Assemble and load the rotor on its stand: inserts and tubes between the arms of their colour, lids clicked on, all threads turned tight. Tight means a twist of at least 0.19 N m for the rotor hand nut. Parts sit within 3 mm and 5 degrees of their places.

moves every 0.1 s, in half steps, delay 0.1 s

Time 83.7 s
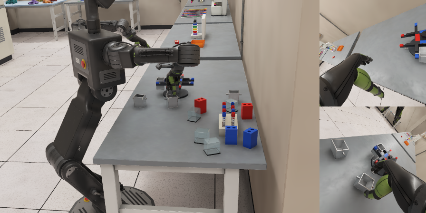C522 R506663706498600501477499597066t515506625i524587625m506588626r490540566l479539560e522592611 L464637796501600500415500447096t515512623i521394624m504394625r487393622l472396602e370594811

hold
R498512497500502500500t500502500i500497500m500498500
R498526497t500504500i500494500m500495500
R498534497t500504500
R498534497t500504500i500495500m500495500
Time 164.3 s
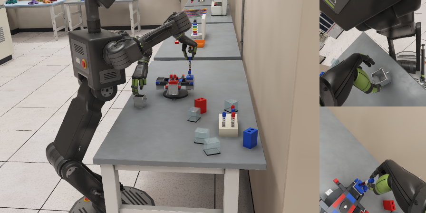C522 R534632750499600502600501509004t515531624i516556625m507545562r490542556l478542551e517569671 L461663711500600499530501595066t515494624i524413625m506412625r490459566l479461560e434611799

R499524498
R499532498
R499538498
R497542499
R497540499
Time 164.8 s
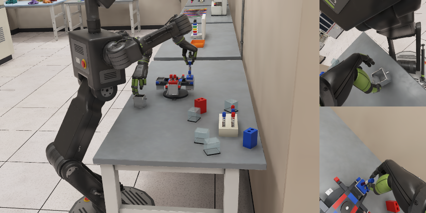C522 R534640750498600503600501509004t515531624i516556625m507545562r490542556l478542551e518573672 L461663711500600499530501595066t515494624i524413625m506412625r490459566l479461560e434611799

R498536497
R499528498
R499522498
R497514499e498506508
R499506498e497500507
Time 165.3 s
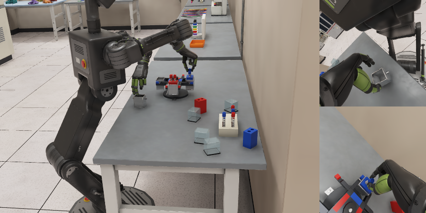C522 R534650750498600503600501509004t515531624i516556625m507545562r490542556l478542551e519578673 L461663711500600499530501595066t515494624i524413625m506412625r490459566l479461560e434611799

R499500498
hold
hold
Rt500510497i501491497r500501500
R499496498t500503499i501497499
Rt500499500i500501500r500499500
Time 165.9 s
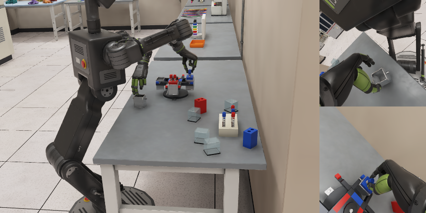C522 R534651750499600503600501509004t515531624i516557625m507545562r490542556l478542551e519578674 L461663711500600499530501595066t515494624i524413625m506412625r490459566l479461560e434611799

R499494498t500497500i499503500r500499500
R498484497t500495500i499505500
R498472497t500493500i499511499m500499505r500500503l500499503
R497464499t500497500i499508500m500499504r500499503
R497462499t500501500m499499507r500499507l501498506
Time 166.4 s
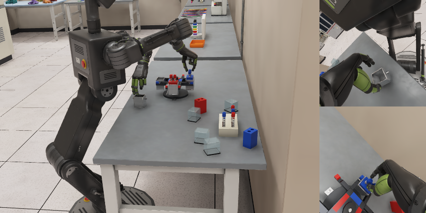C522 R534647750499600503600501509013t515525624i515563625m507544564r490541557l478541551e519576673 L461663711500600499530501595066t515494624i524413625m506412625r490459566l479461560e434611799

R499474498t500502500l501499503
Rr500500504
Rm500500502r500500502l500500502
Rm500500502r500500502
Ri500499500m500500502r500500502
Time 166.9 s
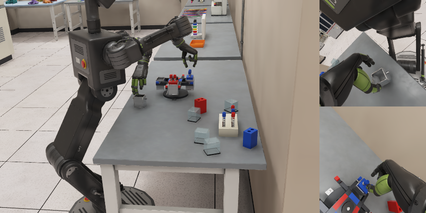C522 R534642750499600503600501509015t515526624i515568626m506543570r490540564l479539557e518574672 L461663711500600499530501595066t515494624i524413625m506412625r490459566l479461560e434611799

Rm500500502l500500502
Rt500499500i500501500m500500502
Rt500491502i501511502m499501513
Rt500478502i503523502m499513535
Rt500469500i506530499m498542548l501500500
Rt500472497i505524497m500555538
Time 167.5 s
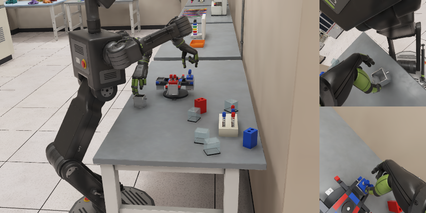C522 R534643750499600503600501509041t515511627i517587628m505548599r490540566l478539560e518574672 L461663711500600499530501595066t515494624i524413625m506412625r490459566l479461560e434611799

Ri506514496m501548515
Rm502527501
hold
hold
R503498479t500511501i500491500m500488500 L499514503502500499500t500494500i500505500m500505500
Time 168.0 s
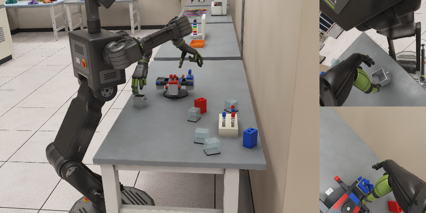C522 R534643750499600503600501509096t515488623i524602626m506606625r490540566l479539559e518574672 L461663711500600499530501595066t515494624i524413625m506412625r490459566l479461560e434611799

R509496456500498500500 L502530506502498499500e496508501
R519496430500494500500t500514500i500491499m500488500 L502536503t500494500i500505500m500505500
R525496414500492500500t500505500i500499499e519486416 L499534498t500495500i500505500m500505500
R529498398500492500500t500504500i500497500m500495500 L498524497t500496500i500505500m501505500
R528498386500490500500t500507500i500496500m500496500r500500499 Lt500496500i500505500m501505500
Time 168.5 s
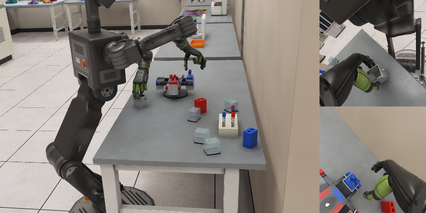C522 R539642734499600503599501514074t515503624i523592625m506591625r490540566l479539559e522572659 L461671712500600499529500596051t515486624i524420625m506419625r490459566l479461560e433614798

R531498382500488500500t500502500i500497500m500498500r500499500 Lt500496500i500505500m500505500
R532498381500488500500r500500501e494508373 Lt500496500i500505500m500505500
R532498381497486499500r500500501e482510373 Lt500496500i500505500m500505500
R531498382497486499500e472522373 Li500502500m500502500
R530498385500486500500e461532375 Lt501487498i499505499m500505498r500500497l500500498
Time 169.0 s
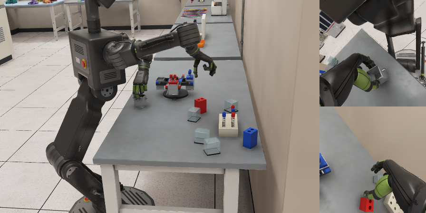C522 R549642702499600502597500526068t515505624i523589625m506589625r490540567l479539559e523574623 L462671712501600499529500596043t515483624i524426626m507425626r490459566l479461560e433614798

R532498384500486500500e451538381 Lt502478496i499509498m499509497
R532498384500484500500e443554387 Lt502477495i499511498m499510497r500500497l501500497
R531498382500484500500e437562400 L498496501t502476495i499513498m499512497r500500497
R531498382497484499500 L498480501i499513497r500500497l501499497
R529498383497484499500 L499460503r500500497
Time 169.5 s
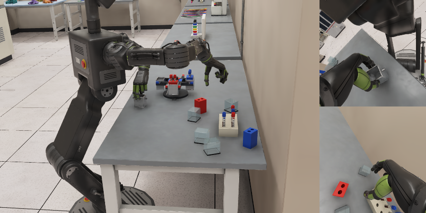C522 R559642669499600503592500539068t515505624i523589625m506589625r490540567l479539559e509586590 L462671712500600500529500596040t515481624i524426626m506426625r490460562l479461556e433614798

R531500382500484500500 L503438508t502476494r500500497l500500498
R532502384500484500500 L509422513499498498500l500500498
R530504385499484498500 L523412528499496496500r500499497l500500498e493452512
R530506385499484498500 L537410545499496496500e487446516
R532508384499484498500 L551422560498496497500l500499498
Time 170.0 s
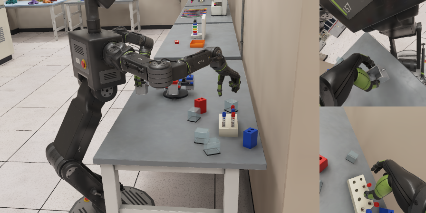C522 R569643637499600503585499552068t515505624i523589625m506589625r490540567l479539559e492599574 L466651717503600499527500596040t515481624i524426625m506426625r490459558l479460553e432605801

R531510382497486499500 L564440573497496495500
R528514386497486499500 L570460578498496494500r499499499
R529520388499486498500 L573474583498496494500e498488501
R528526393499488498500 L576486587499496496500
R524532405499490498500 L576494587501496494500
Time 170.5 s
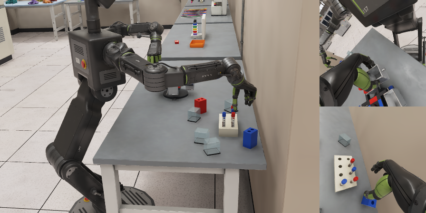C522 R578648605499600503578499563068t515505624i523589625m506589625r490540567l479539559e488601572 L485639738508600497523501597040t515481624i524426625m506426626r490458556l478459551e428599803

R519538423497492499500 L575498585500496493500
R512540442497494499500e519488511 L573500583500496493500e527498483
R505540463499496498500e528490517 L567504578499496496500e534494478
R502536482499496498500 L559506569499496496500e537496473
R501518494 L550508558
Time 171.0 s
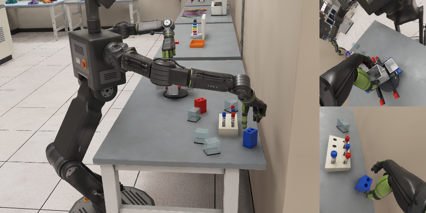C522 R584660588499600503573499568068t515505624i523589625m506589625r490540567l479539559e494598576 L506639761512599496520502598040t515481624i524426625m506426626r490458556l478459551e434599800

L541512548502498496500
L528516532
L515518519t501476494r500499499l500499500
L504510509
R496496501 L499502503
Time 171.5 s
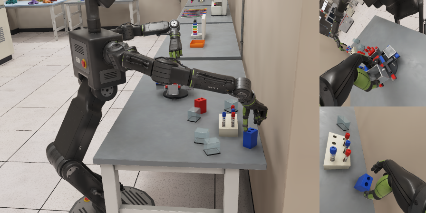C522 R584662588500600502573499568068t515505624i523589625m506589625r490540567l479539559e496597577 L515644771514599496519501598040t515481624i524426625m506426626r490458556l478458551e442600794

hold
hold
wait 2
R495496503
R492496505
R493496504
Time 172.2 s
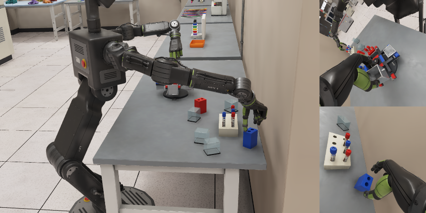C522 R584662588500600502573499568068t515505624i523589625m506589625r490540567l479539559e496597577 L515644771514599497519501598040t515481624i524426625m506426626r490457556l478458551e442600794

hold
hold
L494504502499498496500
L491510504498498494500
L491512504
L496512501
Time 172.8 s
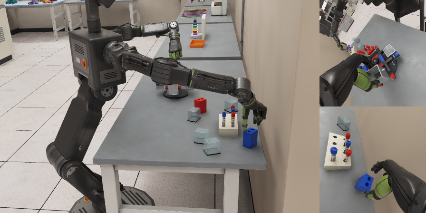C522 R584662588500600502573499568068t515505624i523589625m506589625r490540567l479539559e495597577 L514646771516599497518501598040t515481624i524426625m506426626r490457556l478458551e440601795

L497510499
L497508499
L494504502
L492504503501500502500
L500504500503498512500
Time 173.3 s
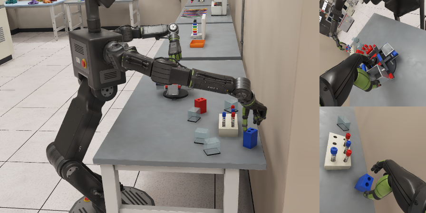C522 R584662588500600502573499568068t515505624i523589625m506589625r490540567l479539559e495597577 L514649771516599496518501598040t515481624i524426625m506426626r490457556l478458551e440603795

L508508497504500521500
L509518496504500517500
L508528497502500511500
L503534501
L498536501
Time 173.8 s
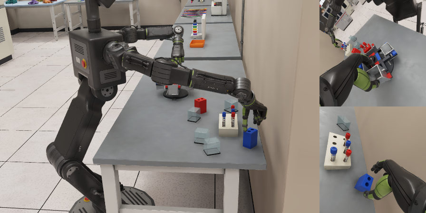C522 R584662588499600502573499568068t515505624i523589625m506589625r490540567l479539559e496597577 L516654771503600499517501599040t514481624i524426625m506426626r490457556l478458551e448604788

L496534501
L496526501
L497512499
hold
hold
